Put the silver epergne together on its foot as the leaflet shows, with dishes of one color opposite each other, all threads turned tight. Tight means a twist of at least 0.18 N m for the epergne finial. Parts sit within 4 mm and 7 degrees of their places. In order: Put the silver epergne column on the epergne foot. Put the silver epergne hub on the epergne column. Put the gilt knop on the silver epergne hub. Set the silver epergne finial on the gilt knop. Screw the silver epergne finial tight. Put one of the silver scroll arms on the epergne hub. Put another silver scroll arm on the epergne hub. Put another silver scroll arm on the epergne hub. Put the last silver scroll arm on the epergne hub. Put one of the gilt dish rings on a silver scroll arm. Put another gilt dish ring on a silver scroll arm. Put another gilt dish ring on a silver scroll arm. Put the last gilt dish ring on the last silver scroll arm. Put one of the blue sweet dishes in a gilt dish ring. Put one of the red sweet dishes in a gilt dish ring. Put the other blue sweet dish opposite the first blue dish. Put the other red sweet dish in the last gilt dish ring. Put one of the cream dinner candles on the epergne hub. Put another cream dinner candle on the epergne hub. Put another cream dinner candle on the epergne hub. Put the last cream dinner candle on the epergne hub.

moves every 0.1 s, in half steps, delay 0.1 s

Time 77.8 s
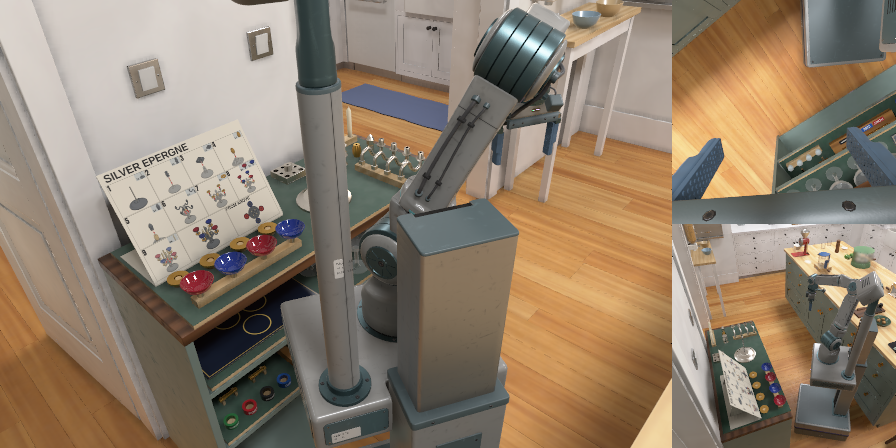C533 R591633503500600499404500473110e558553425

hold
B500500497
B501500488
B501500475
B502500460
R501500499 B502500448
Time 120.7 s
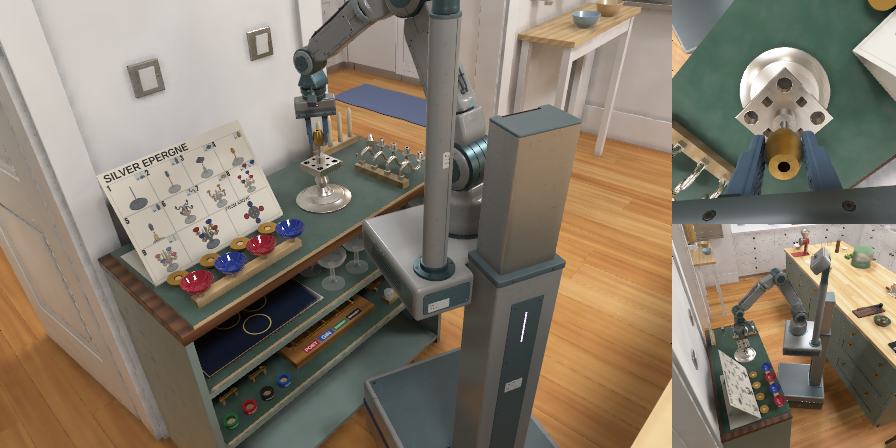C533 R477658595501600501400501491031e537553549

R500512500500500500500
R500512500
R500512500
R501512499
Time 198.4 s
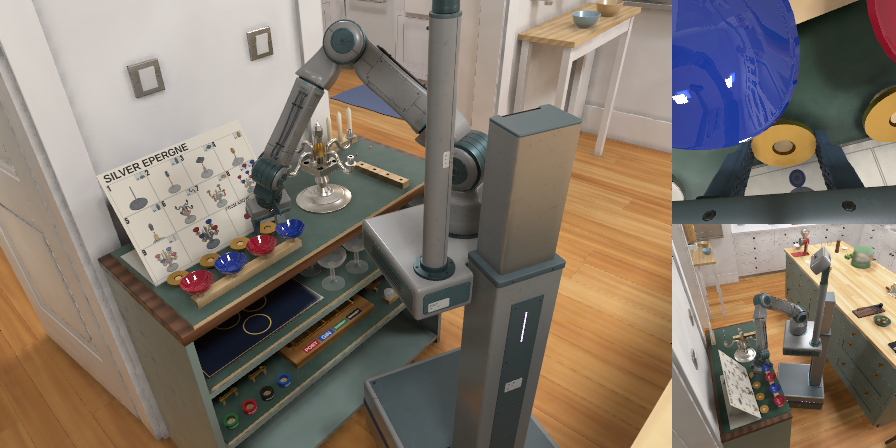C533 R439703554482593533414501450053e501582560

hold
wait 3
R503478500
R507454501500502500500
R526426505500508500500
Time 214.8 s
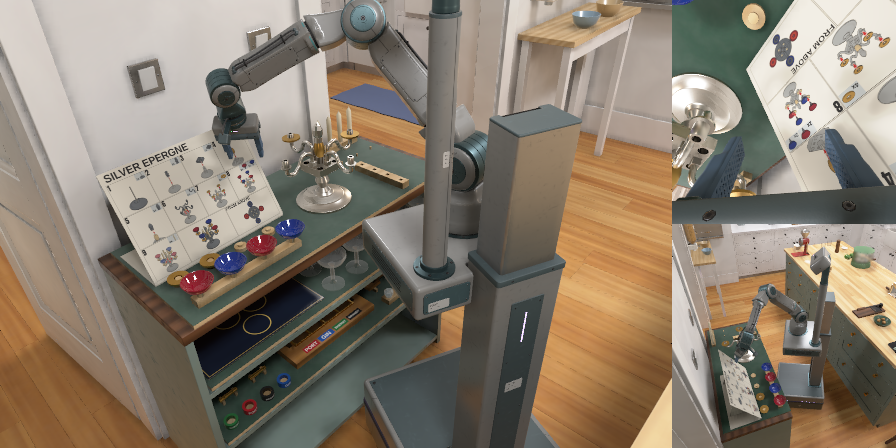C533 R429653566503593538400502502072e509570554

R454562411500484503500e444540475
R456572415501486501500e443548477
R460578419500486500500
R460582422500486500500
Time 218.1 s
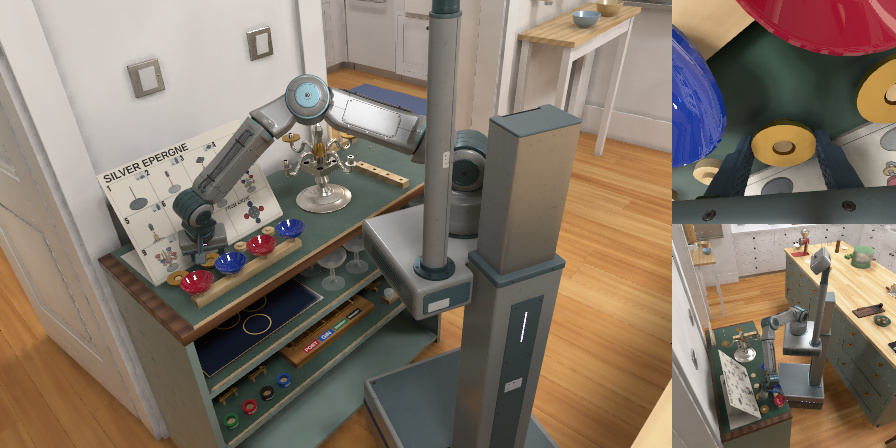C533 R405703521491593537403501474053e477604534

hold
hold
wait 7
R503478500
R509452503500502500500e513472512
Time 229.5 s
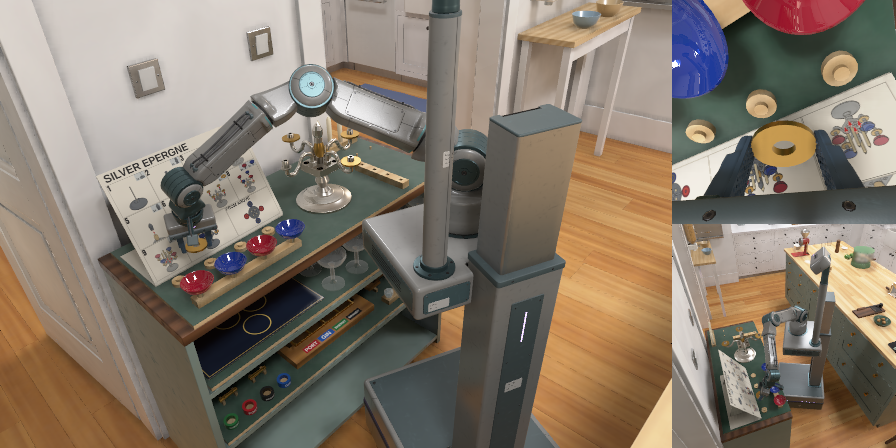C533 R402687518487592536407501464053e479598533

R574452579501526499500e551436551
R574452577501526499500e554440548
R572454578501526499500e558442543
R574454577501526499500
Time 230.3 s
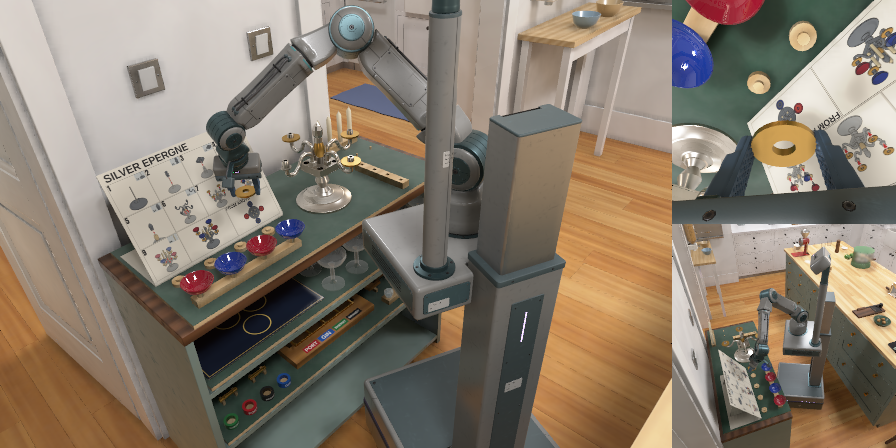C533 R432668550500592539400501499053e503573549

R572454575501524499500e566460520
R574454577501524499500
R572454575501524499500
R565462568501524499500
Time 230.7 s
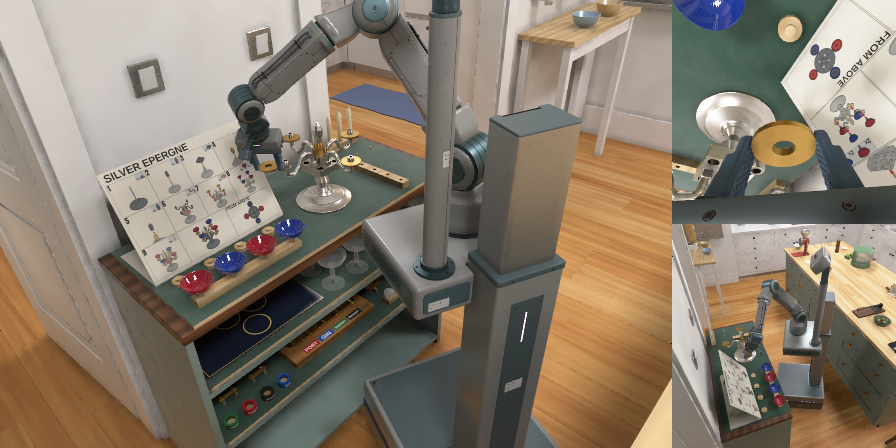C533 R447659565508592539401501516053e517564553

R544490547500516500500
R524518525500508500500
R509522508
R501510501
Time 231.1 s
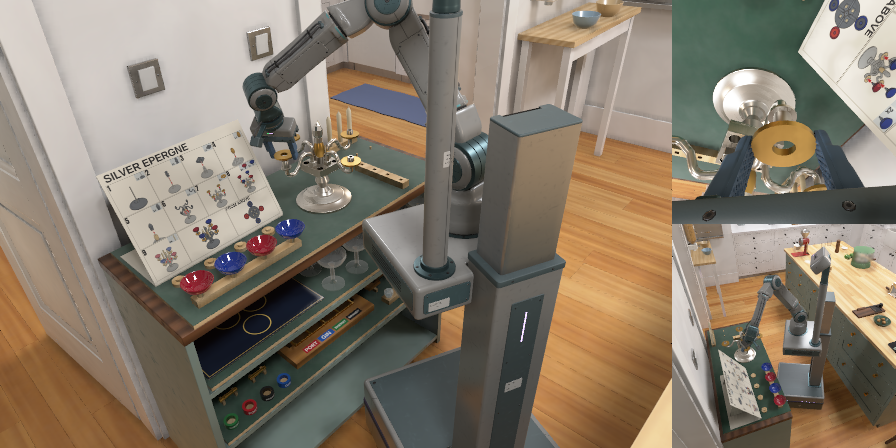C533 R455658573512592539403501526053e525560553

R500500500500500500500
hold
hold
hold
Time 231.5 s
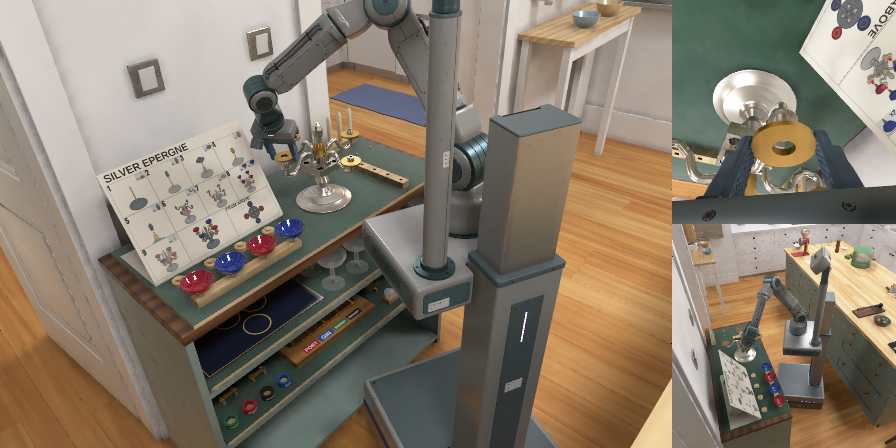C533 R455658573512592539403502526053e524560553

R500502500
R500506500
R500510500
R500512500
R500512500
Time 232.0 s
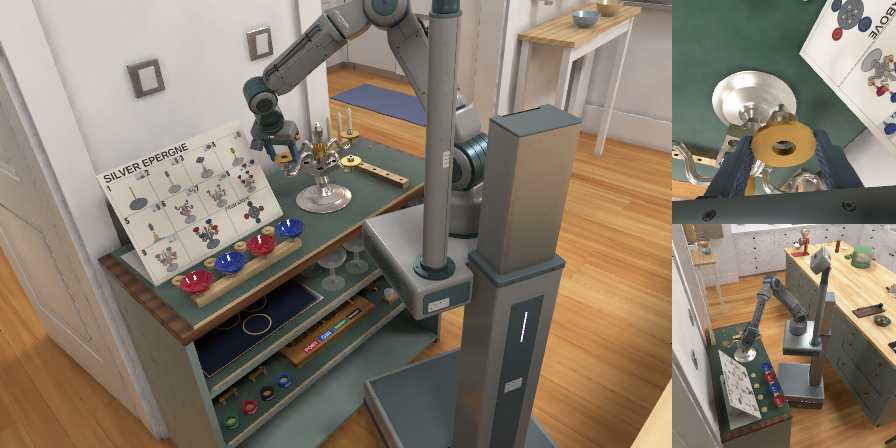C533 R455659573512592539403502526053e524560554

R500512500
R500512500
R501512501
R501512501
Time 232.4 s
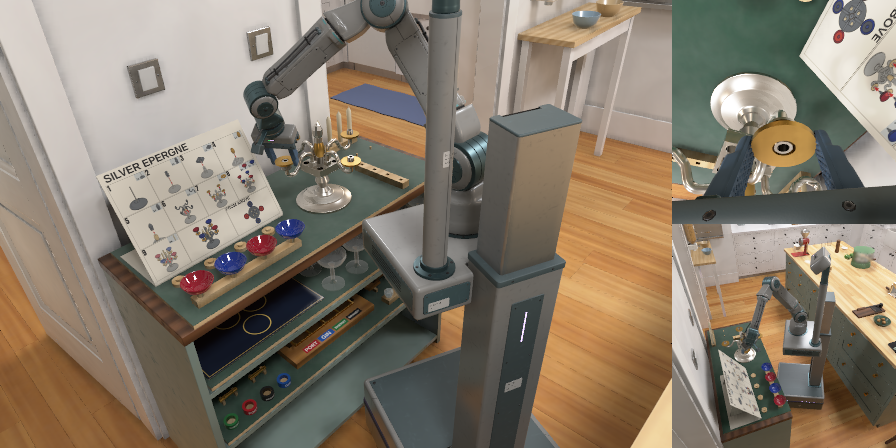C533 R455662573512591539403502526053e522561554

R500512500
R500512500
hold
hold
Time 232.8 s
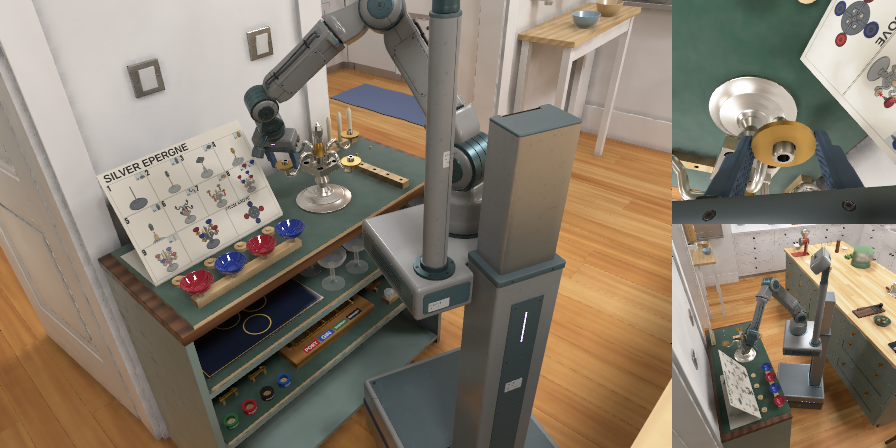C533 R455665573512592539403502526053e521562555

hold
R501500499500500500519
hold
R500500500
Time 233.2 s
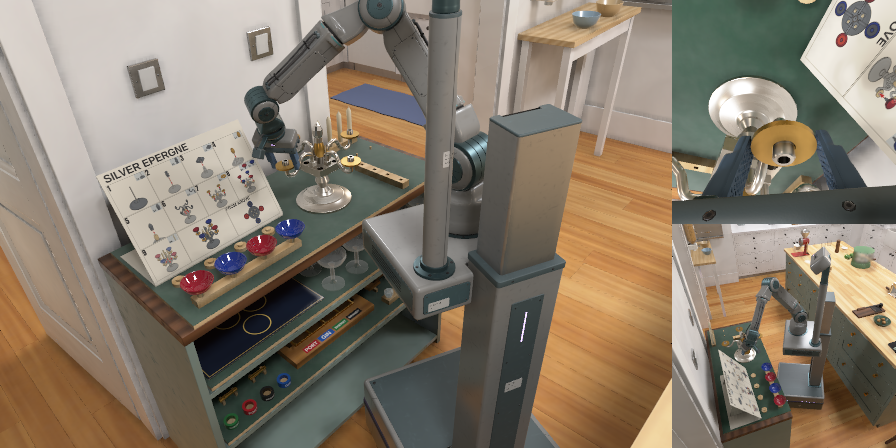C533 R455665573512592539403502526070e521562555

hold
R501494501
R500478500e510496501
R501468490500498500500
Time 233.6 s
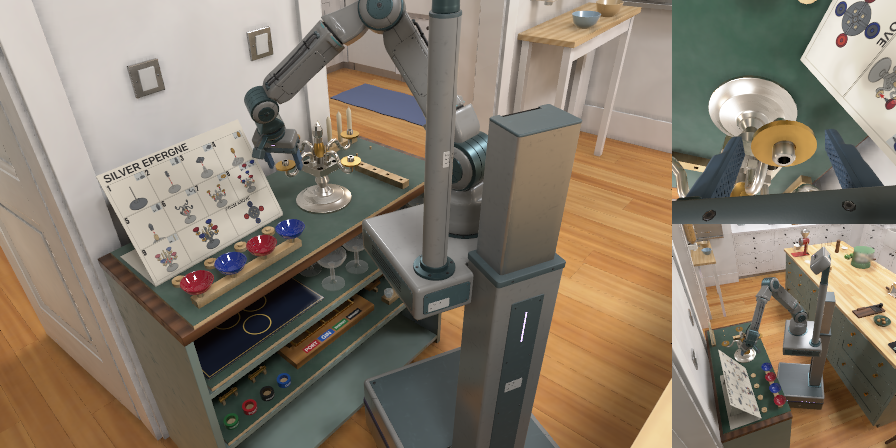C533 R455665573512592538403502526072e521562555

R503482465500492500500
R506508435500488500522
R506534418500484500500
R507552416501484501500
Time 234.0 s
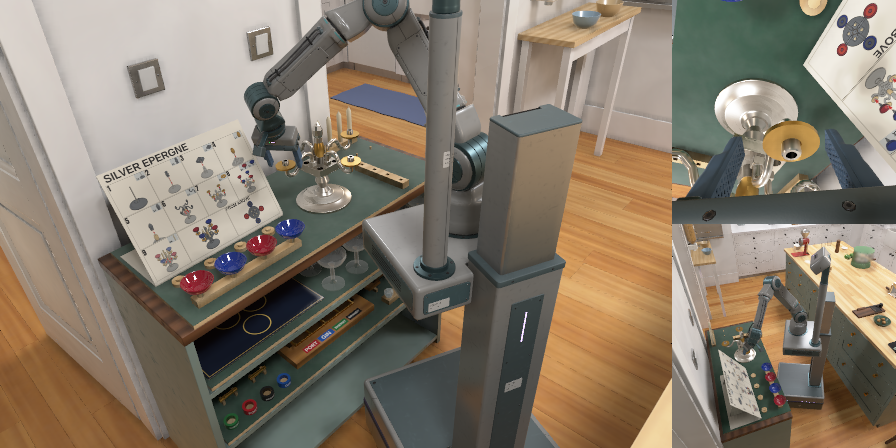C533 R456662567510592539402502521077e523560552

R507560416501484501500e465512484
R508560415500484500500e461518486
R507558416500484500500e458520483
R507554422500484500500e460520479
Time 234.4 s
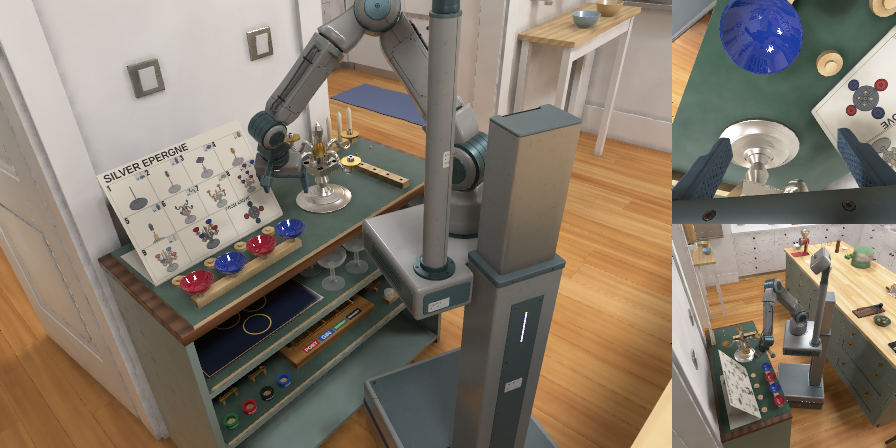C533 R457673550505591541400501510094e517562548

R505542439500486500500e467516483
R503528459500490500500
R502512480
hold
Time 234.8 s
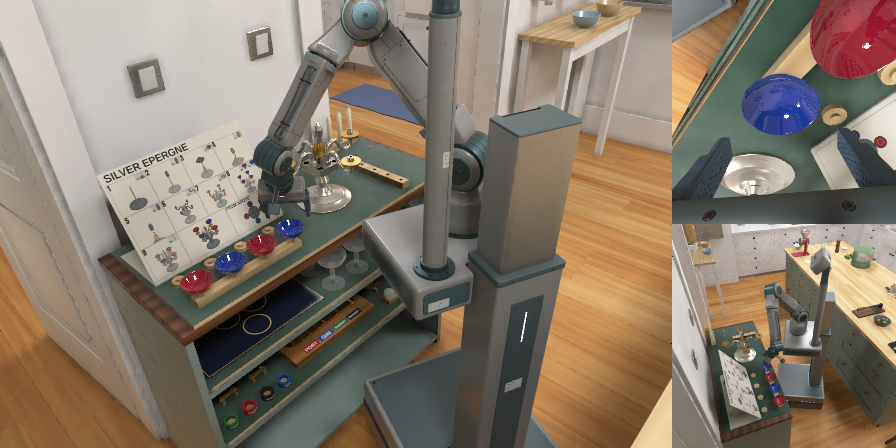C533 R457682537501591542400501500094e510566544

hold
R501500501
R500506500
R500524500
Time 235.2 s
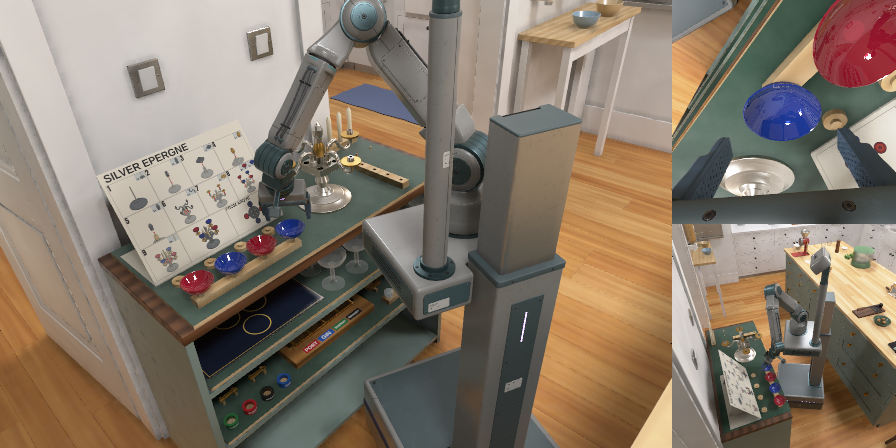C533 R458682536501591542400501500094e509566544

R500540500
R501548501
R500542500
R500526500
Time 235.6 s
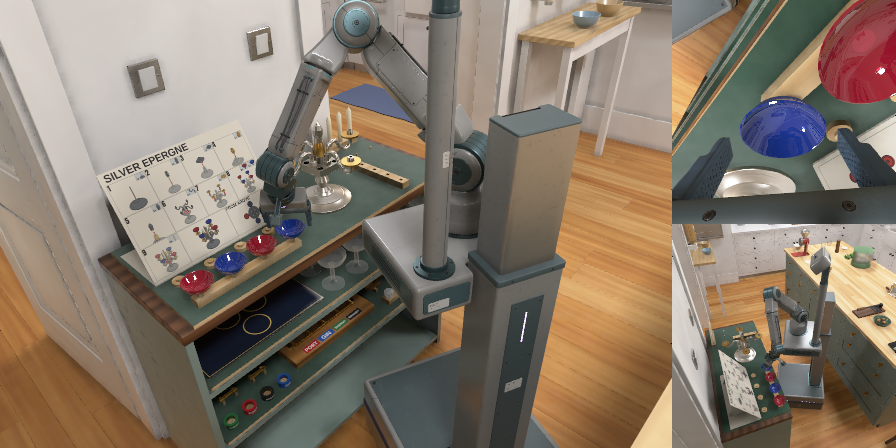C533 R458690536501591542400501500094e504570544

R500508500499500501500
hold
R501498501500500500460
R500500500500500500460
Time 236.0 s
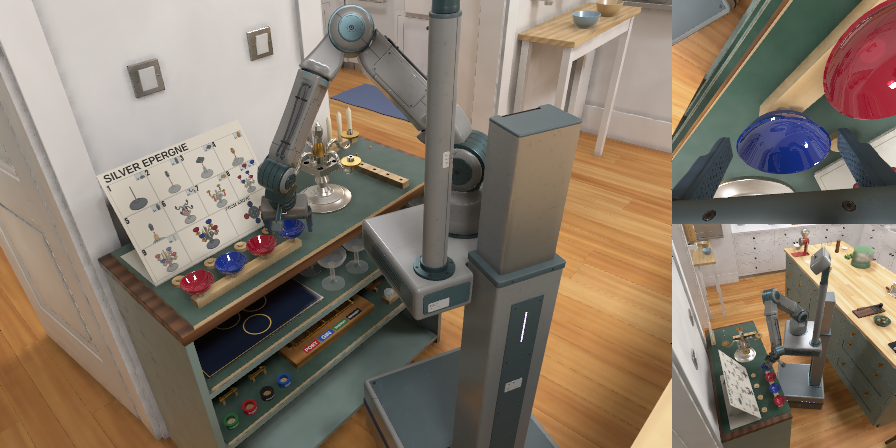C533 R458692536500591541400500500094e503571545

R500500500500500500490
R500500500500500500490
R500500500500500500490
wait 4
R500478500
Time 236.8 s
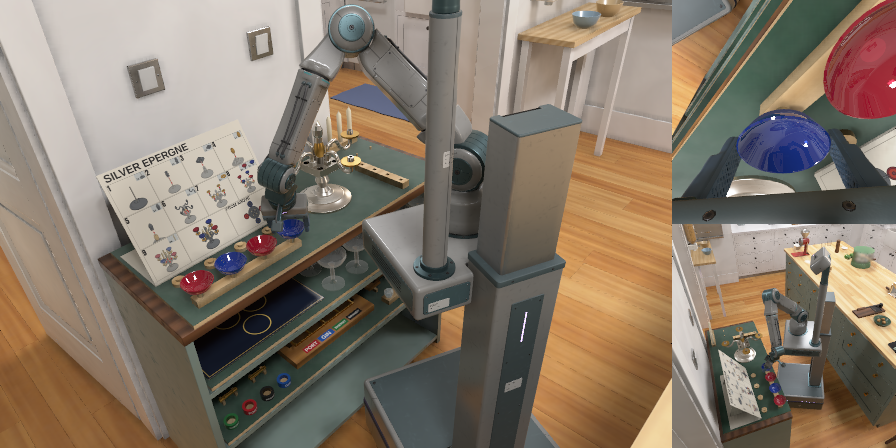C533 R458692536501591541400501500077e503571545

R500454503e530476503
R499422516e553460505
R500404533e568452506
R499396545
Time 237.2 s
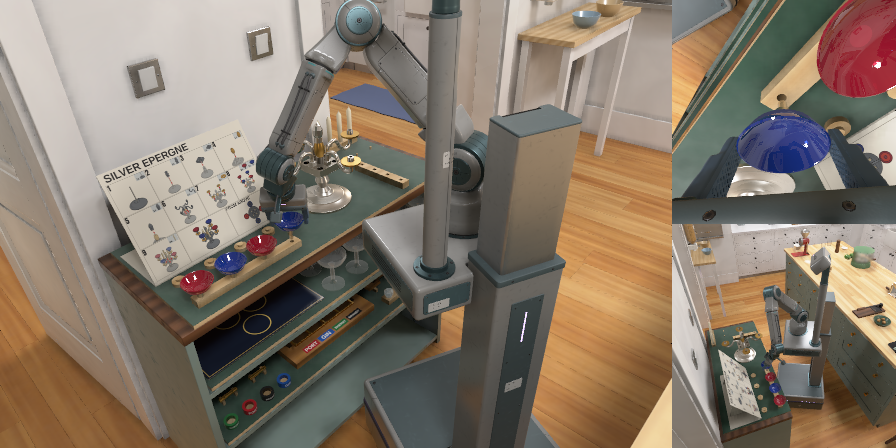C533 R458684537500591541400501500077e509566545

R499398554
R498400558499500499500
R497400562
R498406569
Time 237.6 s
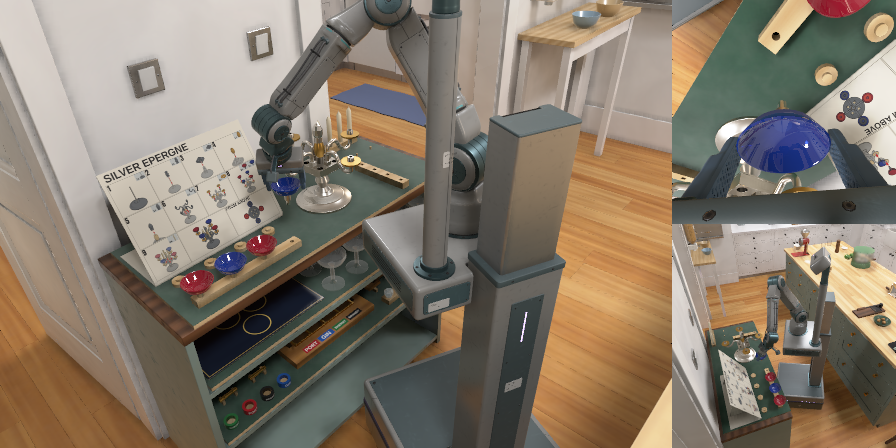C533 R457660549501592540400501500077e528555544

R497414577e545482504
R496428586501500499500
R495444599
R495466608
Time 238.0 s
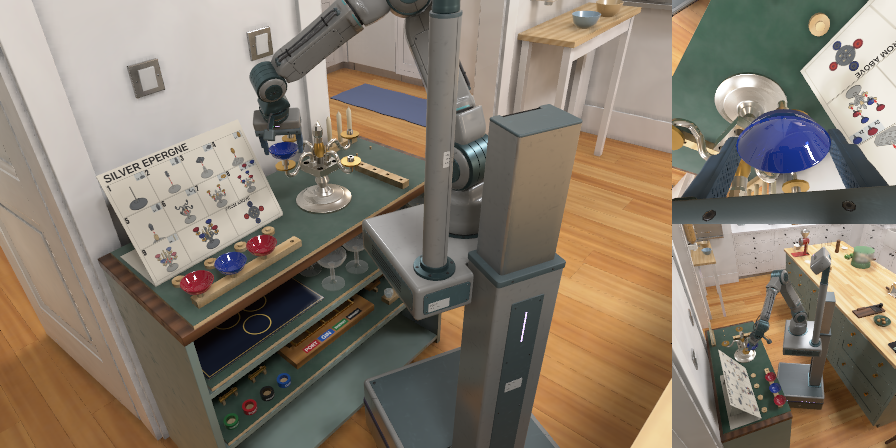C533 R457645563501592540400501500077e535552545

R496484613499500499500
R494496618
R494500618e495526555
R496500616e495528555
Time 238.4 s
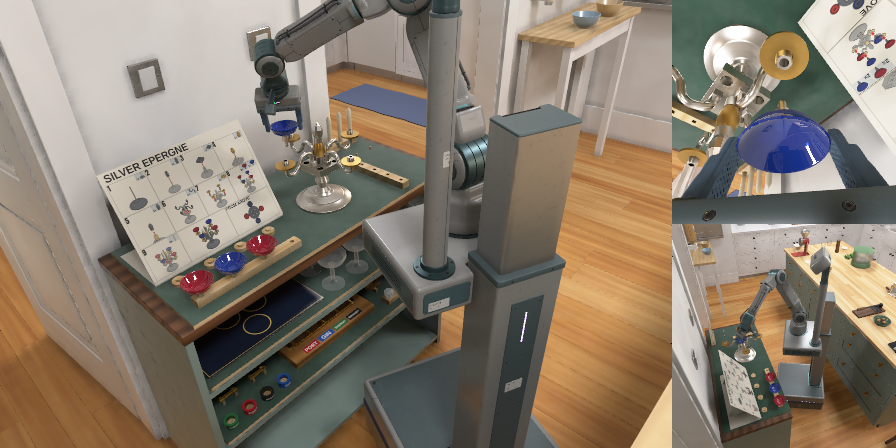C533 R456641588502592539400503500077e536556555

R496500616e492530555
R496500613e489532553
R494504604501500499500
R497520571
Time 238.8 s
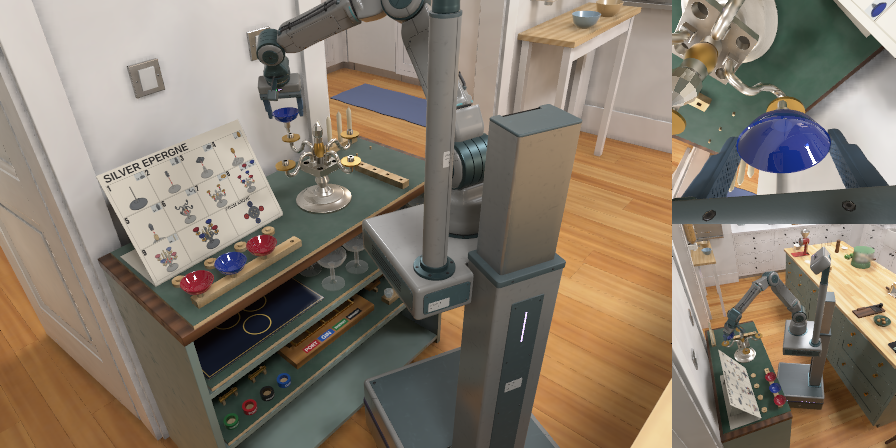C533 R455641609502592539400503500077e535561563

R498532534
R500526508
hold
hold
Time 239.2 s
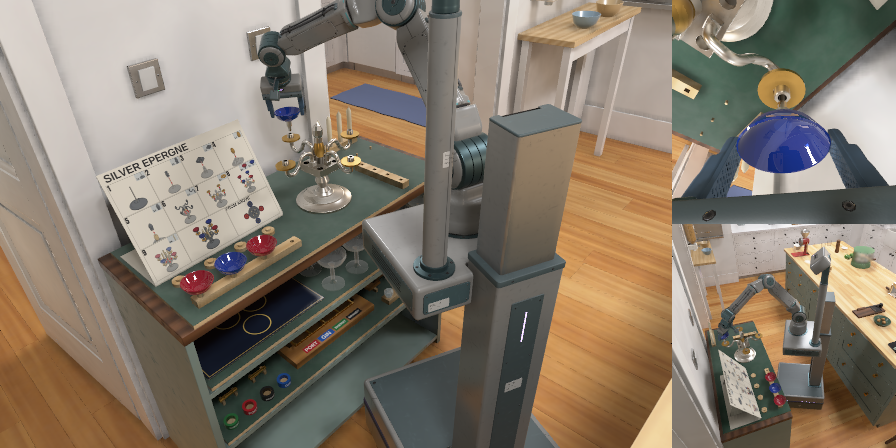C533 R455645619503592539400503500077e533565569

hold
R499500499
R500504500
R500510500
R500512500
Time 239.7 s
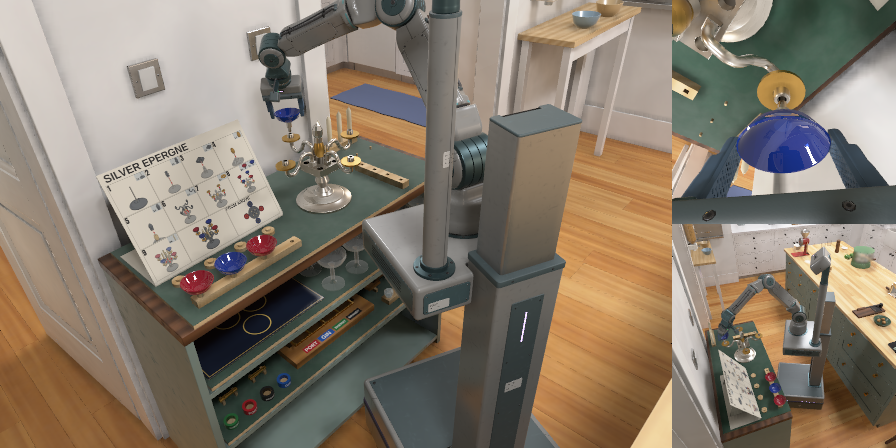C533 R455646619503592539400503500077e532565569

R500512500
R500510500
R500510500
R500512500
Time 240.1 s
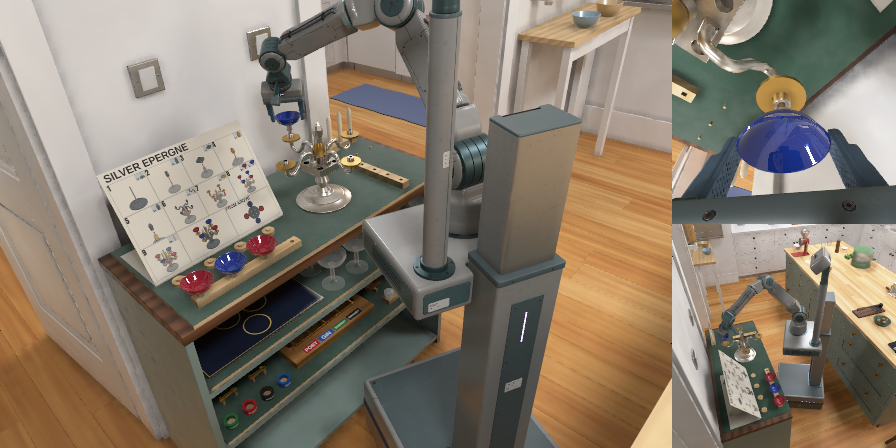C533 R455649619503592539400503500077e532566569

R500512500
R500512500
hold
hold
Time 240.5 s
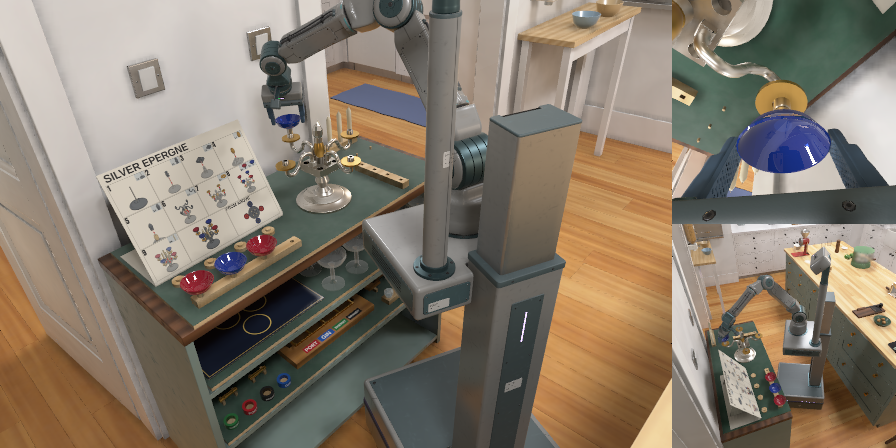C533 R455651619503592539400503500077e531566570

hold
R500500500500500500517
hold
hold
hold
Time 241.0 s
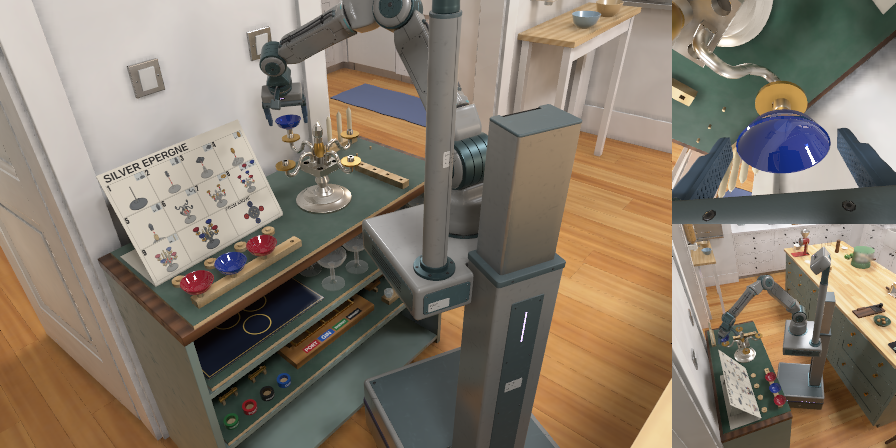C533 R455651619503592539400504500094e531566570

R501492499
R501472499
R499460483
R495472446
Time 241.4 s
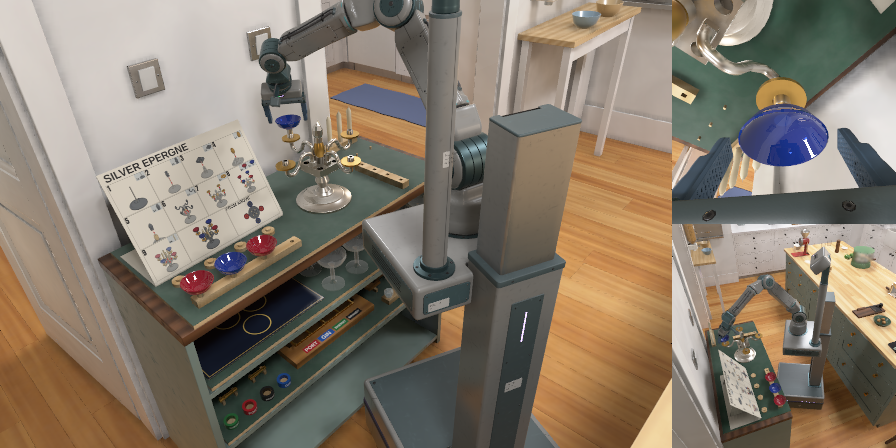C533 R455647618503592539400503500094e532565568

R488498410e498482470
R485520393
R485532390
R486534392
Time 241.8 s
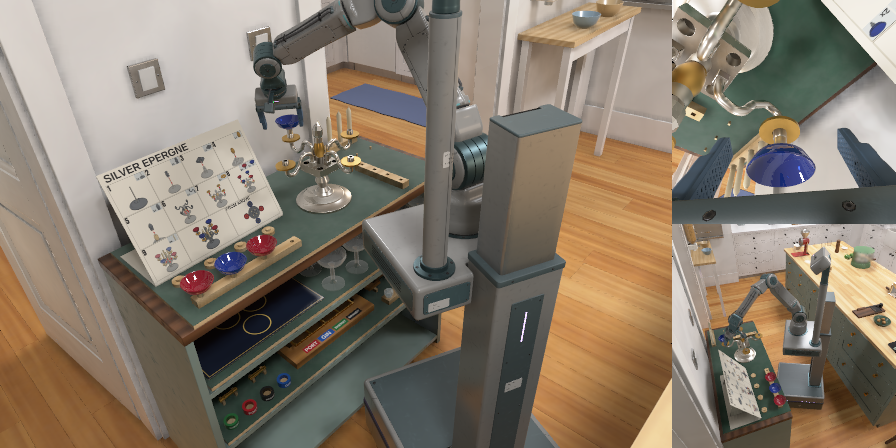C533 R452649598503592540400503500094e530561562

R486534389500500503500
R488534390
R488534390e469502474
R486536389e465508479
